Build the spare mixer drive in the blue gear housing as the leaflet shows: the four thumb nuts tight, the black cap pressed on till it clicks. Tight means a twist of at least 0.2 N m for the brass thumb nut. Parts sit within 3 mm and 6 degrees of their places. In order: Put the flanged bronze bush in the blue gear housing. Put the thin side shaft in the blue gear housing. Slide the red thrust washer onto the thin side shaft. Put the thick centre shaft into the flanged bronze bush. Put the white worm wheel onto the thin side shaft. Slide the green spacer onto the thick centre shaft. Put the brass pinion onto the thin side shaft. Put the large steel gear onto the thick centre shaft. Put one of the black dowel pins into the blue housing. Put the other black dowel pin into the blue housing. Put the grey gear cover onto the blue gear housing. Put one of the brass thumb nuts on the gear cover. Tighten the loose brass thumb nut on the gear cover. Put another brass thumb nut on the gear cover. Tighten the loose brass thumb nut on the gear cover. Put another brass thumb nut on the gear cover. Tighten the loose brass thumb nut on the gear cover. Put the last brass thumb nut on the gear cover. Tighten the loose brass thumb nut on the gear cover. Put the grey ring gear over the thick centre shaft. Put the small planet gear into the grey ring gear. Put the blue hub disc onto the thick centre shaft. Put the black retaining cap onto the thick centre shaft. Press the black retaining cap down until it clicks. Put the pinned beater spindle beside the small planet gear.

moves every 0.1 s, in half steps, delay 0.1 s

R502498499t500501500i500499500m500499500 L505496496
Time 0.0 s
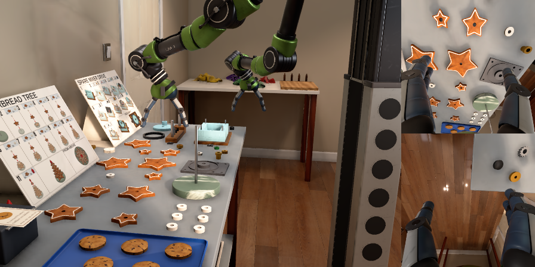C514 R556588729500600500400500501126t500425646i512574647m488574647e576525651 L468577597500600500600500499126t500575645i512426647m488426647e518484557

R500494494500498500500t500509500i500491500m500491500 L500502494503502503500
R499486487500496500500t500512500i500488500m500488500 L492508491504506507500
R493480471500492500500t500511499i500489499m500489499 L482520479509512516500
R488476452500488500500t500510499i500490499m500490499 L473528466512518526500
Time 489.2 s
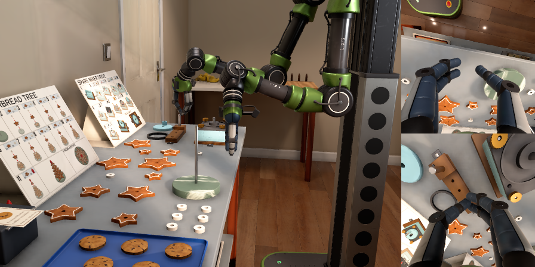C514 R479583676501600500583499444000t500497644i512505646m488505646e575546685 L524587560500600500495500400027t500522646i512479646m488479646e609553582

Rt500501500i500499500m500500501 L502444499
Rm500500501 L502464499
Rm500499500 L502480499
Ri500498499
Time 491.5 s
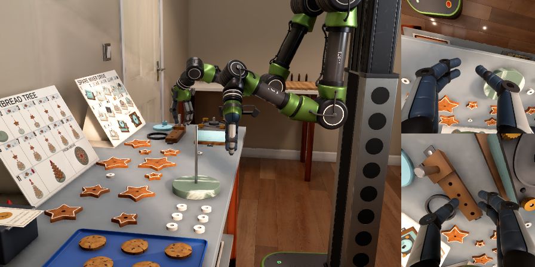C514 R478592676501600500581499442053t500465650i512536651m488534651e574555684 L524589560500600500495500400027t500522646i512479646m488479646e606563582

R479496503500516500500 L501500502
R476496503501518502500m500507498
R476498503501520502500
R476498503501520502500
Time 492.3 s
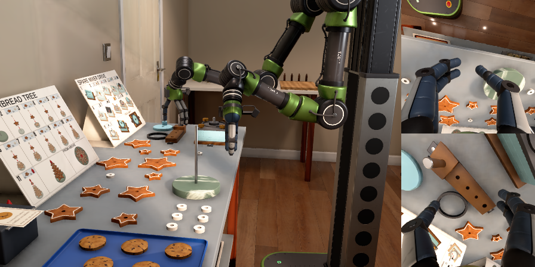C514 R470592676501600500568499427108t500437646i512562647m488562647e565551682 L524589560500600500495500400027t500522646i512479646m488479646e606563582

R480500501500520500500
R481500503501522502500
R480500501501522502500
R480502501501522502500
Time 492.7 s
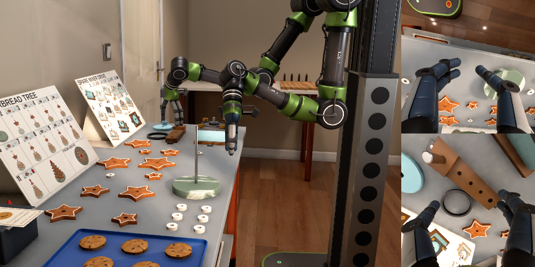C514 R466592677501600500560500420108t500437646i512562647m488562647e560548681 L524589560500600500495500400027t500522646i512479646m488479646e606563582

R480502501500520500500
R481502503500520500500
R480502504500520500500
R480502504500520500500
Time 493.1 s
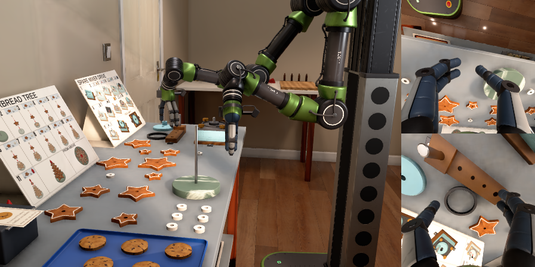C514 R463592677500600500551500414108t500437646i512562647m488562647e556545680 L524589560500600500495500400027t500522646i512479646m488479646e606563582

R479504503500522500500
R480504501500522500500
R480506501500520500500
R479506503500520500500
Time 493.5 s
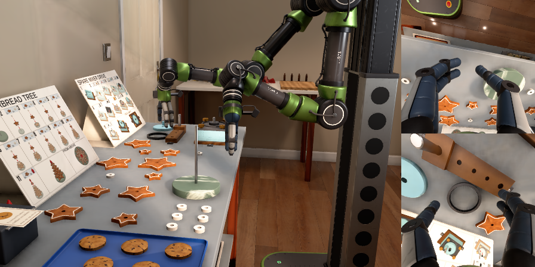C514 R459593677501600500539500408108t500437646i512562647m488562647e550540679 L524589560500600500495500400027t500522646i512479646m488479646e606563582

R479508503501520502500
R479508503500520503500
R479512503500518503500
R481516503500516500500
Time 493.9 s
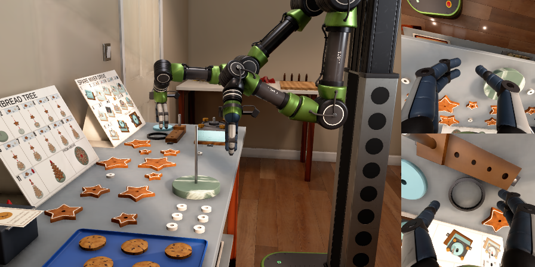C514 R455595677500600500528500404108t500437646i512562647m488562647e545535678 L524589560500600500495500400027t500522646i512479646m488479646e606563582

R486520502500514500500
R493522501
R498520501
R501516502
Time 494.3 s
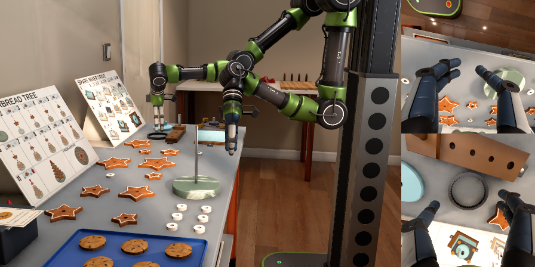C514 R452598678500600500521500402108t500437646i512562647m488562647e540529678 L524589560500600500495500400027t500522646i512479646m488479646e606563582

R503512500 L503498500
R503508500
hold
hold
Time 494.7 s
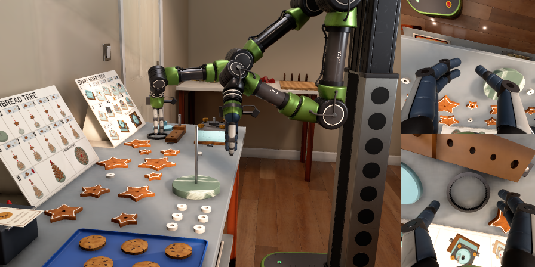C514 R452601678500600500520500402108t500437646i512562647m488562647e539528678 L524589560500600500495500400027t500522646i512479646m488479646e606563582

hold
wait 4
R504506502
R504514502500502500500
R504526502
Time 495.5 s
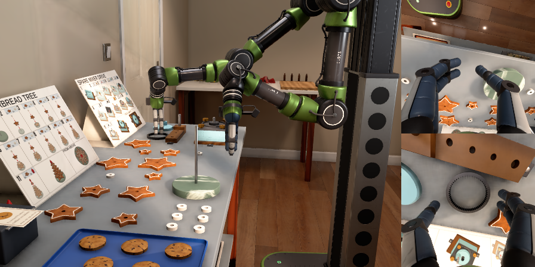C514 R452601677500600500520500402108t500437646i512562647m488562647e539528677 L524589560500600500495500400027t500522646i512479646m488479646e606563582

R504530502
R504528502
R504522502
R504514502
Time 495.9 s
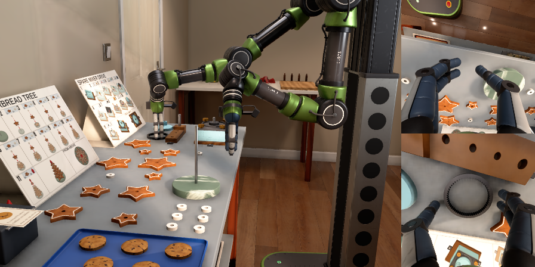C514 R452606678500600500519500402108t500437646i512562647m488562647e537526677 L524589560500600500495500400027t500522646i512479646m488479646e606563582

R503506500
R503502500
hold
hold
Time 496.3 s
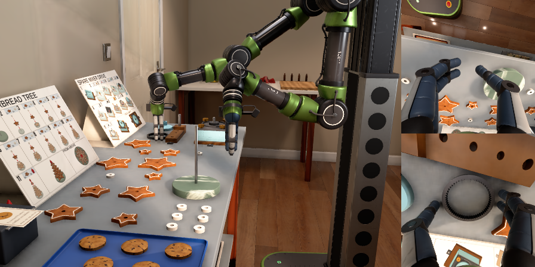C514 R452608678500600500519500402108t500437646i512562647m488562647e536525677 L524589560500600500495500400027t500522646i512479646m488479646e606563582

hold
Rt500503500i500496500m500496500
Rt500504500m500495500
Ri500495500m500495500
Rt500504500i500495500m500495500
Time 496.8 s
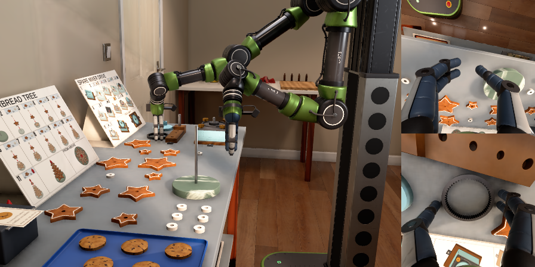C514 R452608677500600500519500402104t500439646i512561647m488560646e536524677 L524589560500600500495500400027t500522646i512479646m488479646e606563582

Rt500504500i500495500m500494500
Ri500494500m500494500
Rt500504499i500494500m500494500
Rt500504500i500494501m500493501
Rt500499500i500493501m500493501
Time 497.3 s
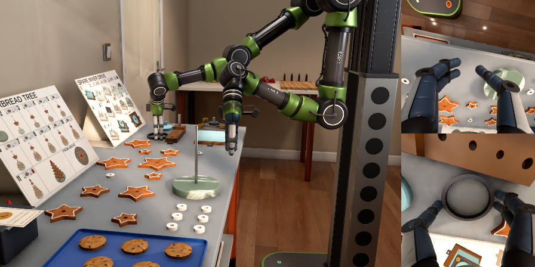C514 R452608677500600500519500402093t500445645i512555646m488554646e536524677 L524589560500600500495500400027t500522646i512479646m488479646e606563582

Rt500498500m500498500
Rt500502500i500499500m500499500
Rt500507501i500496501m500496501
Rt500512501i500493501m500492501
Rt500513501i500489501m500489501
Rt500511500m500488500
R505500503
R505498503
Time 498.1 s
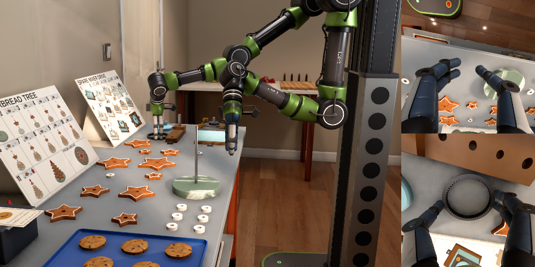C514 R452608677500600500519500402089t500447646i512554647m488552646e536524677 L524589560500600500495500400027t500522646i512479646m488479646e606563582

R505494503
R504488502
R504480502
R503472500
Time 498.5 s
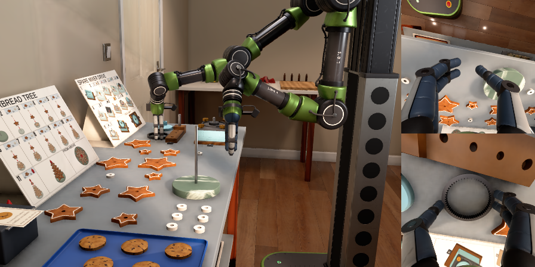C514 R452607678500600500519500402089t500446645i512553647m488552646e537525677 L524589560500600500495500400027t500522646i512479646m488479646e606563582

R503468500
R504464502
R503464500
R503466500
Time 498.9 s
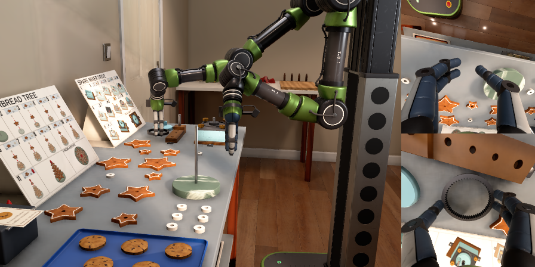C514 R452602678500600500519500402089t500446645i512553647m488552646e538528677 L524589560500600500495500400027t500522646i512479646m488479646e606563582

R503474500
R504480502
hold
hold
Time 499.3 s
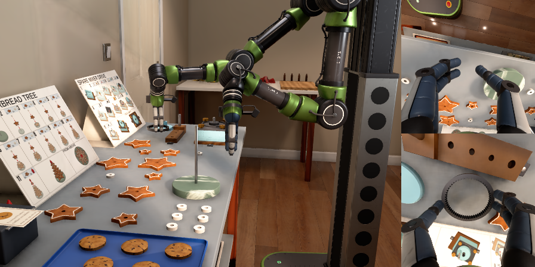C514 R452598678500600500519500402089t500446645i512553647m488552646e540529678 L524589560500600500495500400027t500522646i512479646m488479646e606563582

hold
hold
R503486500500498500500
R510472499500494500500
R524456497500488500500
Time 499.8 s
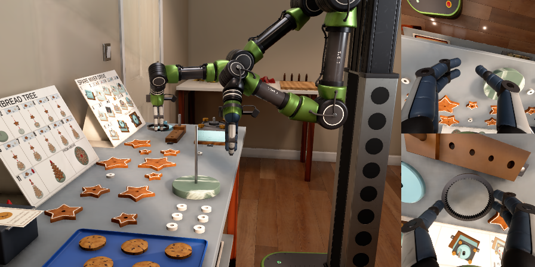C514 R452597678500600500519500402089t500446645i512553647m488552646e540529678 L524589560500600500495500400027t500522646i512479646m488479646e606563582

R544446496500480500500
R573442495500472500500
R597444492500462500500
R617450491499452498500
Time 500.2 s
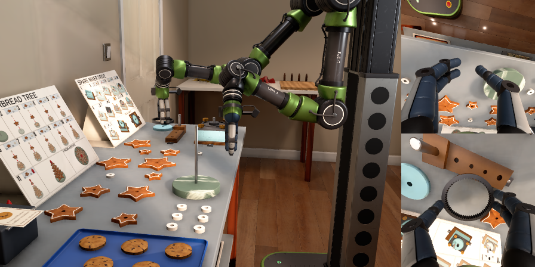C514 R460589677500600500531500405089t500446645i512553647m488552646e548538679 L524589560500600500495500400027t500522646i512479646m488479646e606563582

R630458487499446498500
R635466488500440497500
R640476487500438497500
R641484488500438497500
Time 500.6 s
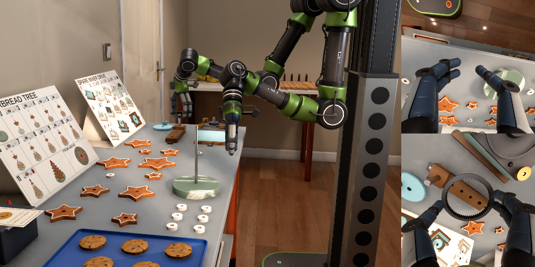C514 R480583675500600500558500418089t500446645i512553647m488552646e567552681 L524589560500600500495500400027t500522646i512479646m488479646e606563582

R640492487500442497500
R633502488500448497500
R623512488500456497500
R597526489499468498500
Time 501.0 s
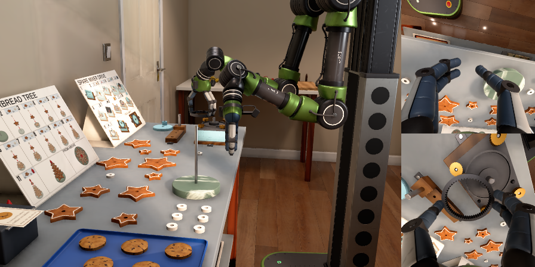C514 R502582673501600501580499440089t500446645i512553647m488552646e588560686 L524589560500600500495500400027t500522646i512479646m488479646e606563582

R568534493500478500500
R540536497
R520530499500494500500
R508520501
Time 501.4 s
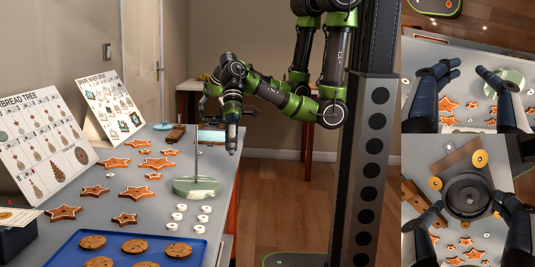C514 R512587672501600501587499451089t500446645i512553647m488552646e602563690 L524589560500600500495500400027t500522646i512479646m488479646e606563582

R503512500
hold
hold
hold
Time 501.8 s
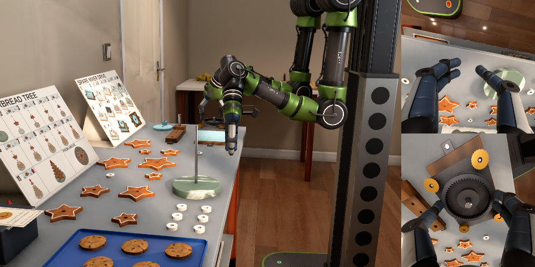C514 R513590672501600501587499451089t500446645i512553647m488552646e604563690 L524589560500600500495500400027t500522646i512479646m488479646e605563582

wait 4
R503500500
R503504500
R503506500
R502506499
R502504499
